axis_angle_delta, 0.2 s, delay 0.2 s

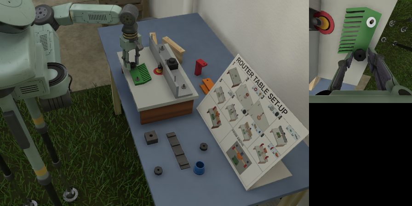R 575 204 168, 0 0 -100, -95 -33 0, 41. Base. Camera 344 -894 1030, 21 67 -71, 96 -29 1

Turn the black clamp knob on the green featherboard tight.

position: 0.0 0.0 0.0; rotation: 0.00 0.00 1.00 52.3
base: 0.0 0.0 0.0
